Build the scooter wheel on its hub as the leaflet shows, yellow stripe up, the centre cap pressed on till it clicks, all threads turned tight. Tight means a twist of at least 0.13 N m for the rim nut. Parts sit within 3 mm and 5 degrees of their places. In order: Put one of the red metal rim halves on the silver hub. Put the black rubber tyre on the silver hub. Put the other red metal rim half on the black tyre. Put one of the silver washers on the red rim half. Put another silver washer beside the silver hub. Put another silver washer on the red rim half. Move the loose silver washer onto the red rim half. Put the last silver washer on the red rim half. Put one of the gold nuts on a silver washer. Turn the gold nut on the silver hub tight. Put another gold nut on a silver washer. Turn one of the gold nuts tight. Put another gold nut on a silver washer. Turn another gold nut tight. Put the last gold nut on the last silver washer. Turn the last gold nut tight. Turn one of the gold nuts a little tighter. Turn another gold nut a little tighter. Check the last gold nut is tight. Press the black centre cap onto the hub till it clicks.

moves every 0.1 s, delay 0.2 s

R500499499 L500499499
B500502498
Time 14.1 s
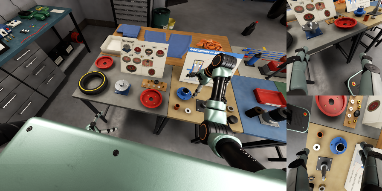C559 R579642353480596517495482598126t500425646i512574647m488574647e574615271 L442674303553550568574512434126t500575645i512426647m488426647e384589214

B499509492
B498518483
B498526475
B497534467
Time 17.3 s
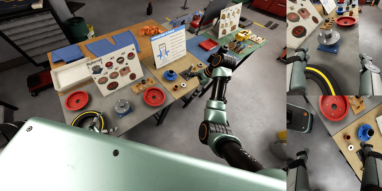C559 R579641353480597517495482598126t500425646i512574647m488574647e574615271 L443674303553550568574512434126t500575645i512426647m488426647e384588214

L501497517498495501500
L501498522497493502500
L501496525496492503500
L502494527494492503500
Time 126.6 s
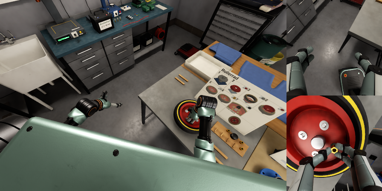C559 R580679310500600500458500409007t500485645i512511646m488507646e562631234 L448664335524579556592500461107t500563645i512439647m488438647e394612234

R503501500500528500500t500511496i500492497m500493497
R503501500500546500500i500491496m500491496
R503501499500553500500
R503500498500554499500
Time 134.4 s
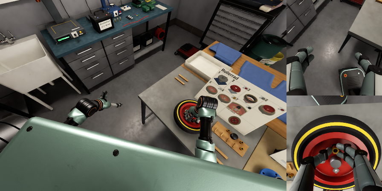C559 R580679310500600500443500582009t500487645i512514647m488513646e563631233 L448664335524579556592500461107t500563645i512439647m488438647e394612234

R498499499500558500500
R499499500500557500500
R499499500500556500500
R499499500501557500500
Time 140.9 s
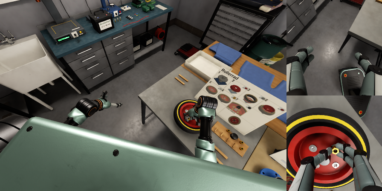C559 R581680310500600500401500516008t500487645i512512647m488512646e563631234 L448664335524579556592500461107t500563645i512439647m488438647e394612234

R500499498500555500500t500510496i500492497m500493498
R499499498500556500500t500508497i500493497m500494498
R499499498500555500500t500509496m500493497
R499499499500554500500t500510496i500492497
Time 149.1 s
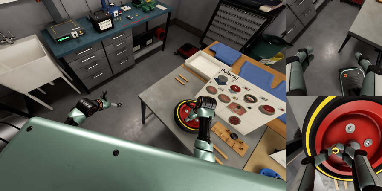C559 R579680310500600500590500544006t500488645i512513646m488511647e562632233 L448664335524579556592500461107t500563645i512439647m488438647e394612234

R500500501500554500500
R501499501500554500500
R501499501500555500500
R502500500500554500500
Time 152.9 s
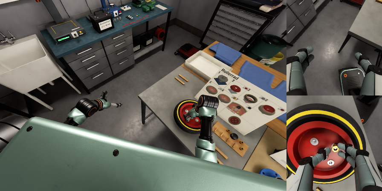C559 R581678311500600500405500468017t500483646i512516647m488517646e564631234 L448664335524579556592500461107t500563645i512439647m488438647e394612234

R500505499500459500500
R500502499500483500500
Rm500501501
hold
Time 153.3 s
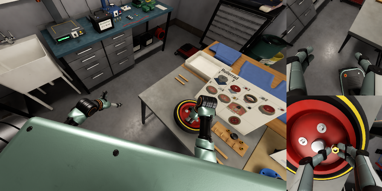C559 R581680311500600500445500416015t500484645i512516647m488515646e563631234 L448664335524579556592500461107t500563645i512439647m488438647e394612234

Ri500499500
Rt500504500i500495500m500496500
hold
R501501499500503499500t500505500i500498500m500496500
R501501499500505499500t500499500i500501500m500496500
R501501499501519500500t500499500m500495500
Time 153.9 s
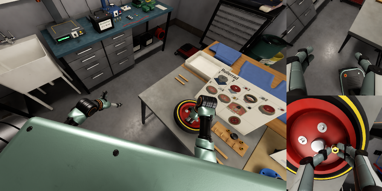C559 R580680311500600500446499416011t500486645i512514647m488513646e563631235 L448664335524579556592500461107t500563645i512439647m488438647e394612234

R501501498501540500500m500494500
R501500498500552500500t500503499i500497499m500497499
R502500497500555500500t500509497i500493498m500493497
R501501497500557500500t500515493i500490496m500489494
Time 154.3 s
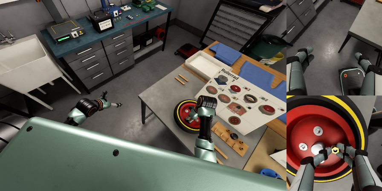C559 R581680311500600500423500436010t500486645i512514647m488511648e563631234 L448664335524579556592500461107t500563645i512439647m488438647e394612234

R501501497500557500500t500516493i500488496m500487494
R500500497500557500500t500516493i500489495m500487494
R500499497500557499500
R499500498500557500500t500515493
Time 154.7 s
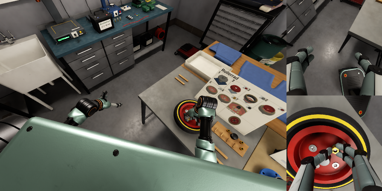C559 R581680310500600500401500516006t500488645i512512646m488510647e564631233 L448664335524579556592500461107t500563645i512439647m488438647e394612234

R499500498500558500500
R499499498500558500500
R499500498500558500500
R499500499500557500500
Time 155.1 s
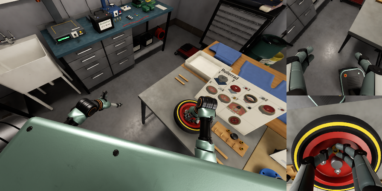C559 R580680310500600500449500586006t500488645i512512646m488510646e563632233 L448664335524579556592500461107t500563645i512439647m488438647e394612234

R499499499500557500500
R499500500500558500500
R499500500500558500500
R499500500500558500500
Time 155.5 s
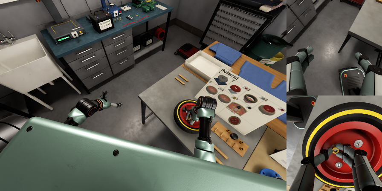C559 R580680310500600500533500594006t500488645i512512646m488510647e563632233 L448664335524579556592500461107t500563645i512439647m488438647e394612234

R499500500500557500500
R500499501500558500500
R500500501500558500500
R501500501501558500500
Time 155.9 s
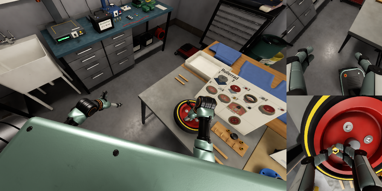C559 R579680310500600500594500535006t500488645i512511646m488511647e562631233 L448664335524579556592500461107t500563645i512439647m488438647e394612234

R501499500501556500500
R501499500500557500500
R501499500500557500500
R501499500500548500500
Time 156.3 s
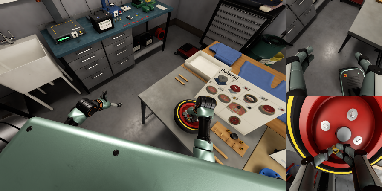C559 R579680311500600500587500451006t500488645i512511646m488511647e562631234 L448664335524579556592500461107t500563645i512439647m488438647e394612234

R501499499500525500500
hold
hold
R500499499500496500500t500513494i500492497m500487495
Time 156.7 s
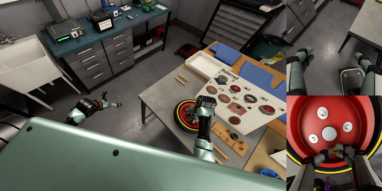C559 R580680311500600500540500408006t500488645i512511646m488512647e562631234 L448664335524579556592500461107t500563645i512439647m488438647e394612234

R500499499500492500500t500505498i500497499m500495498
R500498499500492500500t500499500i500501500m500501500
R501495499t500498500i500502500m500502500
R503489498500504500500t500497500i500503500m500503500
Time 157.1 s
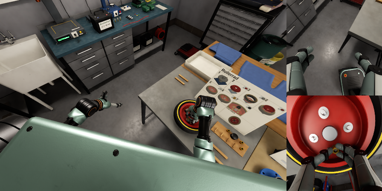C559 R580680311500600500545500411006t500488645i512511646m488512647e562631234 L448664335524579556592500461107t500563645i512439647m488438647e394612234

R508483497501508500500t500497500i500503500m500504500
R524479493500493500500t500495500i500505500m500506500
R540478489500473500500m500504500
R549483487500459501500t500497500
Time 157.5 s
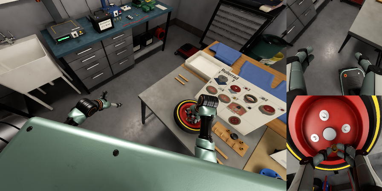C559 R581676311500600500543500410013t500485645i512514646m488515647e564631234 L448664335524579556592500461107t500563645i512439647m488438647e394612234

R552492487500453501500t500498500
R554497487500450500500
R552501486500449500500
R549504486500450500500
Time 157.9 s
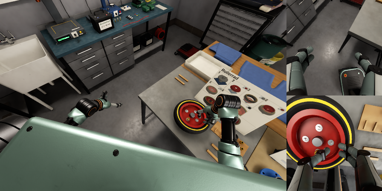C559 R601669306500600500584500446021t500481645i512518646m488519647e588627230 L448664335524579556592500461107t500563645i512439647m488438647e394612234

R548506486500451500500
R548509487500451500500
R546511488501453500500
R542513489501455500500
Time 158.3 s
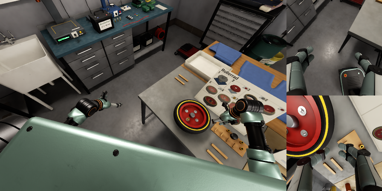C559 R623671301500600500598500519022t500480645i512518646m488519647e607617223 L448664335524579556592500461107t500563645i512439647m488438647e394612234

R539516489500457499500
R536519490500461499500
R530521491500470499500
R522520493501481499500
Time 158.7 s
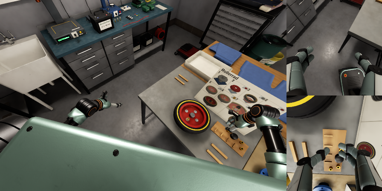C559 R643678296500600500563501577022t500480645i512518646m488519647e615611222 L448664335524579556592500461107t500563645i512439647m488438647e393612234

R513517496501491500500
R504511498
R500505499500500499500
R499501499
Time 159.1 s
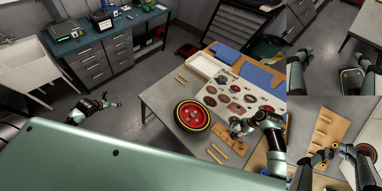C559 R653687293499600500536500593022t500480645i512518646m488519647e615610226 L448664335524579556592500461107t500563645i512439647m488438647e393612234

hold
hold
hold
hold
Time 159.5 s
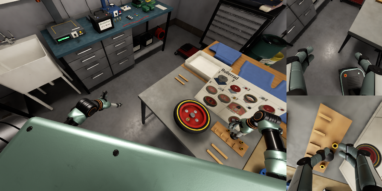C559 R654688293500600500536500593022t500480645i512518646m488519647e614611227 L448664335524579556592500461107t500563645i512439647m488438647e394612234

hold
R499499500
hold
hold
R499499499
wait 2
R499502499
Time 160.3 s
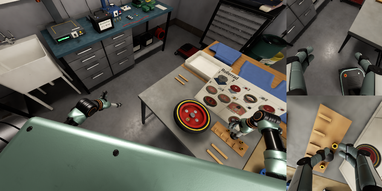C559 R653688294500600500536500593022t500480645i512518646m488519647e614611227 L448664335524579556592500461107t500563645i512439647m488438647e394612234

R499507499
R499511499
R499512499
R499510500
R500507500
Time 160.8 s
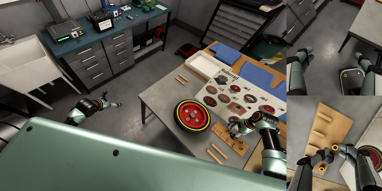C559 R653692294500600500536500593022t500480645i512518646m488519647e613612228 L448664335524579556592500461107t500563645i512439647m488438647e394612234

R500504499
hold
hold
hold
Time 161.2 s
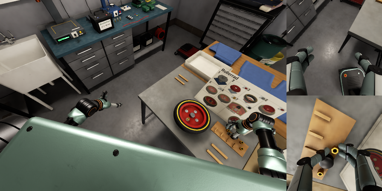C559 R653695294500600500536500593022t500480645i512518646m488519647e612613230 L448664335524579556592500461107t500563645i512439647m488438647e394612234

R500498499500499500500t500502500i500498500m500496499
Rt500505500i500496500m500494499
R499499500500499500500
R499499499500499500500t500505500i500496500m500495500
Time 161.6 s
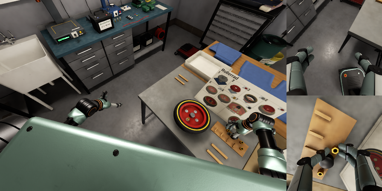C559 R653695294500600500536500593020t500481645i512518646m488517647e612613230 L448664335524579556592500461107t500563645i512439647m488438647e394612234

R499499499500499500500t500505500i500496500m500496500
R499497499500499500500i500496500m500496500
R495490502500501500500t500502500i500499500m500499500
R490482505500499500500t500506497i500496498m500495498
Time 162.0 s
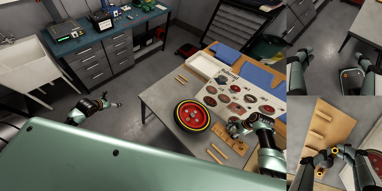C559 R653695294500600500534500594010t500486646i512514647m488512647e612613230 L448664335524579556592500461107t500563645i512439647m488438647e394612234

R481476510500482500500t500511495i500493497m500492497
R473472514500463500500t500512494i500491496m500490496
R470474516500452500500t500512495i500491497m500490496
R470476517500447500500
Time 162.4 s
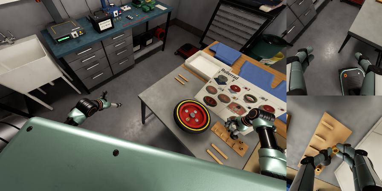C559 R647687297500600500516500599007t500488645i512512646m488511646e612613228 L448664335524579556592500461107t500563645i512439647m488438647e393612234

R470479517500446500500
R469480517500445501500
R469482517500446501500
R468483517500445500500
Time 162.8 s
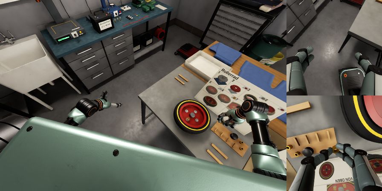C559 R634677305500600500440500580005t500489644i512512646m488511646e609616229 L448664335524579556592500461107t500563645i512439647m488438647e394612234

R468485517500446500500
R467486518500445500500
R467488518500446500500
R466490519500445500500
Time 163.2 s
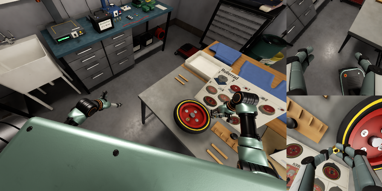C559 R620670313500600500400500510004t500490644i512511646m488510646e601620235 L448664335524579556592500461107t500563645i512439647m488438647e394612234

R467495519500446500500
R468501517500448500500
R472509515500457500500
R479516511500470500500
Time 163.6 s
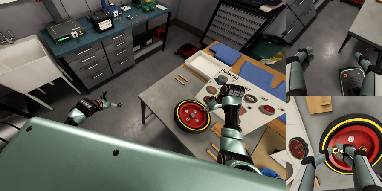C559 R605667321500600500426500433005t500489644i512511646m488510646e589624244 L448664335524579556592500461107t500563645i512439647m488438647e394612234

R488517505500484500500
R496514501
R499509500501499500500
hold
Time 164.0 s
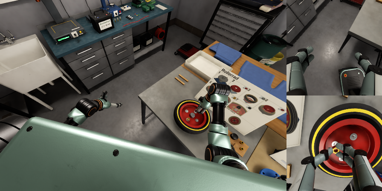C559 R597674325500600499456499410005t500489645i512512646m488511646e579626249 L448664335524579556592500461107t500563645i512439647m488438647e394612233

hold
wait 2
Ri500491496
R501500498
hold
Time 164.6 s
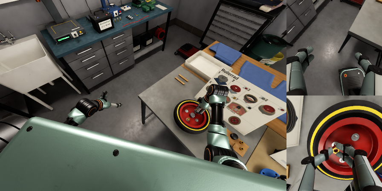C559 R597676326500600500457500410005t500489645i512512646m488511646e578626249 L448664335524579556592500461107t500563645i512439647m488438647e394611234

R501499499
hold
R500499499
hold
R500501499
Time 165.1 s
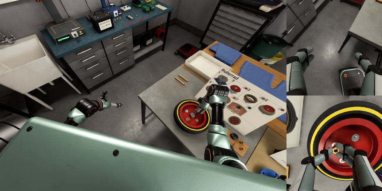C559 R597676326500600500457500410005t500489645i512512646m488510646e578626249 L448664335524579556592500461107t500563645i512439647m488438647e394611234

R500504499
R500504499
R500503499
R500503499
R500502498
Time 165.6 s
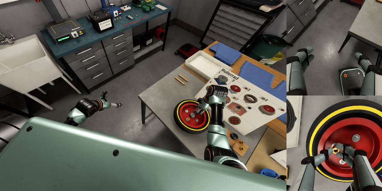C559 R597677326500600500457500410005t500489645i512512646m488510646e578626249 L448664335524579556592500461107t500563645i512439647m488438647e394611234

R500502498
R500501499
R500500499500504500500
R500500499500511500500
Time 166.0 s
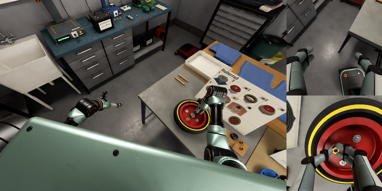C559 R597679326500600500457500410005t500489645i512511646m488510646e578626248 L448664335524579556592500461107t500563645i512439647m488438647e394611234

R501500498500529500500
R501500498500548500500
R501500498500555500500
R501500497500557500500
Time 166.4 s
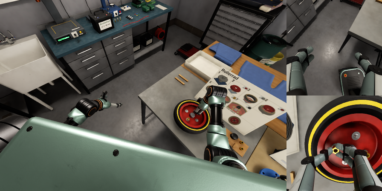C559 R598679326500600500437500422005t500489645i512511646m488510646e578626249 L448664335524579556592500461107t500563645i512439647m488438647e394612234

R500500497500558500500
R500500497500558500500
R500500497500557500500
R499500498500556500500
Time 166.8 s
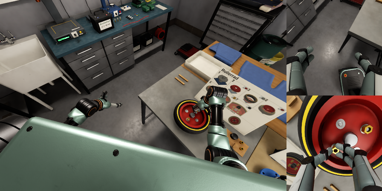C559 R598679325500600500400500496005t500488645i512511646m488510646e578626248 L448664335524579556592500461107t500563645i512439647m488438647e394612234

R499500498500555500500
R499500498500554500500
R499500498500554500500
R498500499500555500500
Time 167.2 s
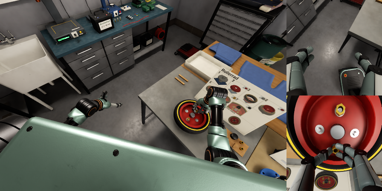C559 R598679324500600500432500573005t500488645i512511646m488510646e578627247 L448664335524579556592500461107t500563645i512439647m488438647e394612234

R498500499500557500500
R498500499500558500500
R499500500500557500500
R499500500500557500500
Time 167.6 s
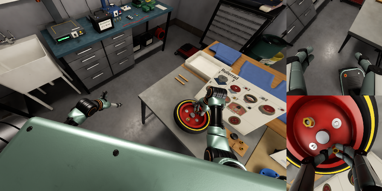C559 R597679324500600500510500599005t500488645i512511645m488510646e578627247 L448664335524579556592500461107t500563645i512439647m488438647e394612234

R499500500500558500500
R499500501500558500500
R500500501500556500500
R500500501501558500500
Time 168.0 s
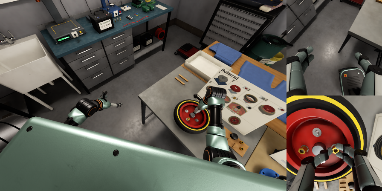C559 R597679324500600500583500555005t500488645i512511645m488510646e577627248 L448664335524579556592500461107t500563645i512439647m488438647e394612234

R501500501501558500500
R501500501500558501500
R501500501500557501500
R502500500500558500500
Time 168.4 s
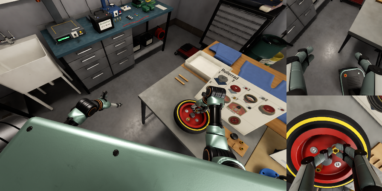C559 R596679325500600500596500472005t500488645i512511645m488510646e577627248 L448664335524579556592500461107t500563645i512439647m488438647e394612234

R502500500500557500500
R502500500500557500500
R501500499500538499500
R501500499500514500500
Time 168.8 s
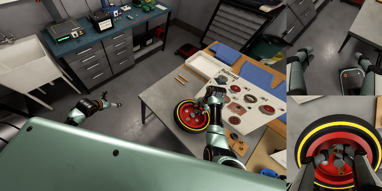C559 R597679326500600500541500409005t500488645i512511645m488510646e577626249 L448664335524579556592500461107t500563645i512439647m488438647e394612234

R501500499500503500500
hold
Rt500510496i500493498m500493498
Rt500504498i500497499m500497499
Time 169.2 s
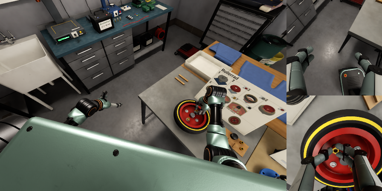C559 R597679326500600500507500400005t500488645i512511645m488510646e578626249 L448664335524579556592500461107t500563645i512439647m488438647e394612234

R500499499501499500500t500499500i500501500m500501500
R500499499501497500500t500498500i500502500m500502500
R500499499500493500500t500497500i500503500m500503500
R500497499500476500500
R499493499500456500500
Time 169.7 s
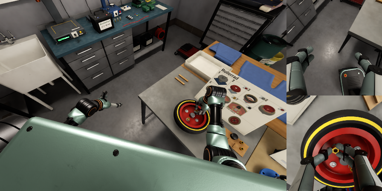C559 R597679326500600500509500400008t500487645i512512646m488511646e577626249 L448664335524579556592500461107t500563645i512439647m488438647e394612234

R500492498500446500500
R500494498500444500500
R499497498500444500500i500499500m500501500
R499498498500443500500t500499500i500500501
